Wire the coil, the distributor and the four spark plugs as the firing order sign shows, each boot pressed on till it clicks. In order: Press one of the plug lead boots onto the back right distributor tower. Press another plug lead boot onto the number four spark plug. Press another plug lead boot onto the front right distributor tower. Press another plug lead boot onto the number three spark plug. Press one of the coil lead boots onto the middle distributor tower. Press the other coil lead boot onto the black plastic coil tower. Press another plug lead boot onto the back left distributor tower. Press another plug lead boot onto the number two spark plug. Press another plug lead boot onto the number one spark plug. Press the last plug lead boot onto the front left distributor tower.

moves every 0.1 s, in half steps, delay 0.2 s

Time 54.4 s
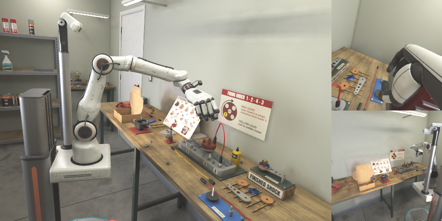C516 R568588506533593482535471411017t524540655i524594656m509562606r486557594l470555584e432525523

R507540475508532497500
R507540475508532495500
R507538475506534495500
R507538475506534495500
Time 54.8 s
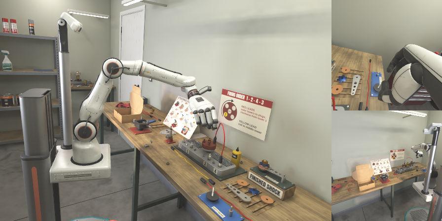C516 R570598501530593480511476404017t524540655i524594656m509562606r486557594l470555584e444530525

R508540477506534495500
R506540477506534495500
R508538477505534493500
R508536477503532492500
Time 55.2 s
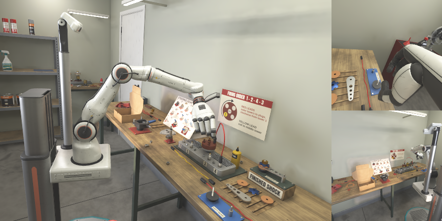C516 R572607495528593477484481403017t524540655i524594656m509562606r486557594l470555584e455536525

R508538477503534492500
R508538477503534492500
R508538477503532492500
R506536477503532492500
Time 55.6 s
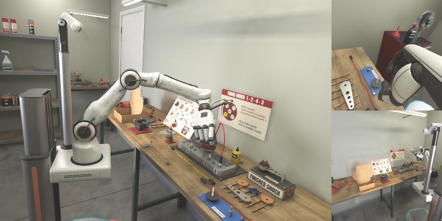C516 R574615490527592472459485410017t524540655i524594656m509562606r486557594l470555584e466545525

R506536477503534490500
R508536477501534488500
R508536479501532488500
R506534479503532488500
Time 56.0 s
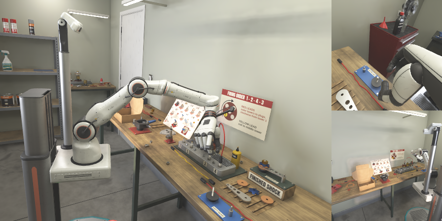C516 R576624485526591467436491423017t524540655i524594656m509562606r486557594l470555584e476555524

R506532481503530488500
R504528481501526490500
R503518488501518494500
R501510492502510496500
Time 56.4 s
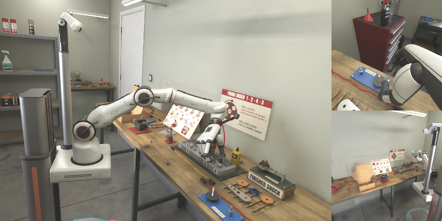C516 R577631481526589462419498441017t524540655i524594656m509562606r486557594l470555584e483565522

R500504496500504498500
hold
hold
hold
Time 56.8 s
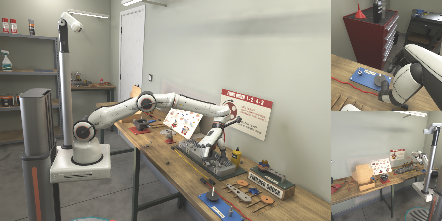C516 R578634479525588460415500447017t524540655i524594656m509562606r486557594l470555584e485568521

B501498500
B505490500
B510479500
B516468500
B520459500
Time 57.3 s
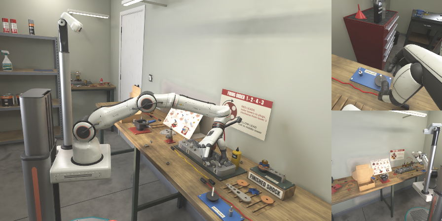C516 R580633477525588460415500447017t524540655i524594656m509562606r486557594l470555584e488568518

B524451500
B526446501
B528443501
B528443500
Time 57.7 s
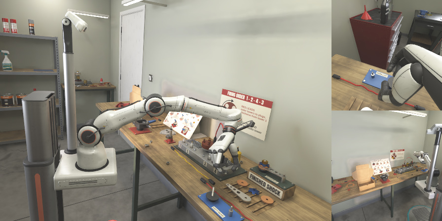C516 R594633461525588460415500447017t524540655i524594656m509562606r486557594l470555584e503568500

B527444500
B525448500
B522453500
B519461500
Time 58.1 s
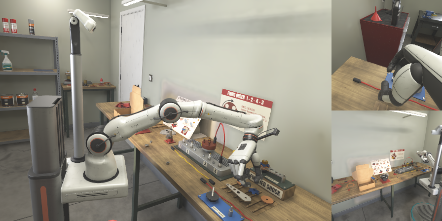C516 R612634440525588460415500447017t524540655i524594656m509562606r486557594l470555584e520568480

B514471500
B509481500
hold
R496496502
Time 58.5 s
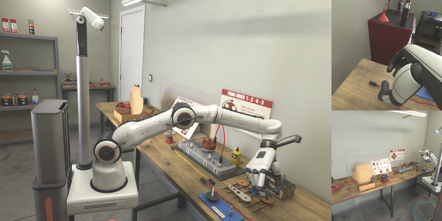C516 R623634427525588460415500447017t524540655i524594656m509562606r486557594l470555584e530568468

hold
hold
hold
hold
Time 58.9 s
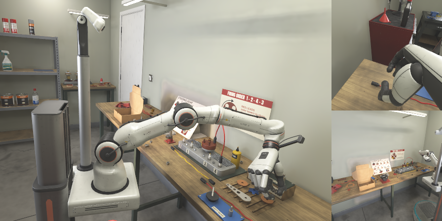C516 R623633426525588460415500447017t524540655i524594656m509562606r486557594l470555584e530568468

hold
R496508502
R497522506
R497540512
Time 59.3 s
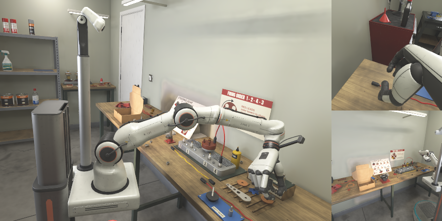C516 R623634426525588460415500447017t524540655i524594656m509562606r486557594l470555584e530568468

R498554518
R498562520
R498560518
R496546515
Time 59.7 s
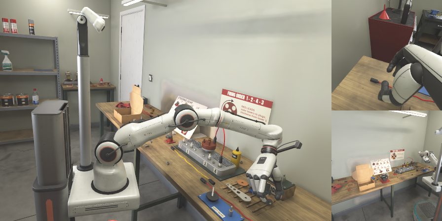C516 R623644429525588460415499447017t524540655i524594656m509562606r486557594l470555584e532571470

R497528508
R498510504
hold
hold
